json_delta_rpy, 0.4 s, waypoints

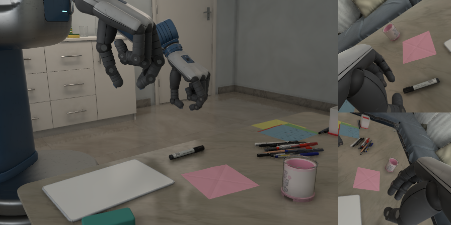R 604 -502 787, -4 13 -99, 97 23 0, 29, tips 22 41 177, 33 91 178, 8 90 178, -14 57 94, -30 56 84. L 673 -124 621, -1 0 -100, -85 53 1, 17, tips 24 -38 155, 25 -90 154, 9 -62 104, -14 -57 92, -31 -56 83. Camera 825 -1174 898, -19 95 -26, 98 19 -2

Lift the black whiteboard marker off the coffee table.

{"right": {"position": {"x": 3.9, "y": 4.2, "z": -3.0}, "rotation": {"roll": 1.9, "pitch": 0.0, "yaw": 2.6}, "grip": 0.09, "thumb": {"thumb_x": 0.6, "thumb_y": 14.4, "thumb_z": -3.6}, "index": {"index_x": -1.0, "index_y": -6.8, "index_z": -2.1}, "middle": {"middle_x": 0.2, "middle_y": -6.5, "middle_z": -2.1}, "ring": {"ring_x": 0.1, "ring_y": 0.7, "ring_z": -5.6}, "little": {"little_x": 0.6, "little_y": 0.8, "little_z": -4.1}}, "left": {"position": {"x": -30.6, "y": -39.4, "z": -77.7}, "rotation": {"roll": -0.4, "pitch": 0.0, "yaw": -7.8}, "grip": 0.13, "thumb": {"thumb_x": 1.0, "thumb_y": -1.0, "thumb_z": -1.0}, "index": {"index_x": -1.1, "index_y": -3.8, "index_z": 2.2}, "middle": {"middle_x": -0.1, "middle_y": -0.1, "middle_z": 2.7}, "ring": {"ring_x": 0.0, "ring_y": -0.3, "ring_z": 1.7}, "little": {"little_x": 0.3, "little_y": 0.6, "little_z": 0.9}}}
